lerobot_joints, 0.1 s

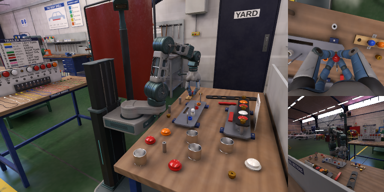R joints -18 -48 7 109 0 63 11, 359 365 101, 0 1 -100, 57 82 1, 17, tips 0 -18 156, 18 0 157, 0 19 156, -18 0 156. Torso joints 539. Base. Camera 642 -802 524, -48 80 -35, 87 49 -7
{"j1.pos": -17.8, "j2.pos": -47.9, "j3.pos": 7.2, "j4.pos": 108.9, "j5.pos": -0.2, "j6.pos": 63.3, "j7.pos": 10.7, "grip.pos": 11, "thumb_x.pos": 0.0, "thumb_y.pos": -17.7, "thumb_z.pos": 156.0, "index_x.pos": 18.2, "index_y.pos": 0.0, "index_z.pos": 156.6, "middle_x.pos": 0.0, "middle_y.pos": 18.7, "middle_z.pos": 156.3, "ring_x.pos": -18.2, "ring_y.pos": 0.0, "ring_z.pos": 156.3, "t1.pos": 539.5, "forward.pos": 0.0, "left.pos": 0.0, "turn_left.pos": 0.0}

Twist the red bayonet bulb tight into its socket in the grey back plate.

{"j1.pos": -12.1, "j2.pos": -48.5, "j3.pos": 3.8, "j4.pos": 112.1, "j5.pos": 0.2, "j6.pos": 64.0, "j7.pos": -0.3, "grip.pos": 2, "thumb_x.pos": 0.0, "thumb_y.pos": -1.0, "thumb_z.pos": 147.0, "index_x.pos": -9.1, "index_y.pos": 0.0, "index_z.pos": 139.9, "middle_x.pos": 0.0, "middle_y.pos": -7.6, "middle_z.pos": 140.6, "ring_x.pos": 8.1, "ring_y.pos": 0.0, "ring_z.pos": 140.6, "t1.pos": 539.5, "forward.pos": 0.0, "left.pos": 0.0, "turn_left.pos": 0.0}
